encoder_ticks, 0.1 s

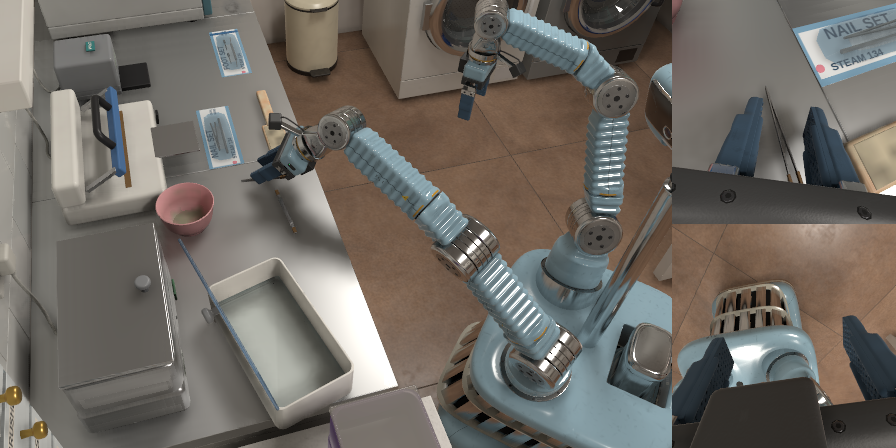R joints -22 10 2 68 -20 110 19, 425 -203 922, 0 0 -100, 0 -100 0, 94. L joints -13 33 6 42 -44 66 -154, 719 249 940, 72 19 -67, 26 -97 0, 36. Torso joints 244. Camera 140 1034 1891, 30 -58 -76, -88 -48 2
1797,2159,2071,2821,1823,3296,2259,94,1902,2426,2115,2522,1546,2803,299,36,244

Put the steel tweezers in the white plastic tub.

1797,2159,2071,2820,1823,3296,2259,94,1905,2421,2114,2541,1544,2792,306,36,244
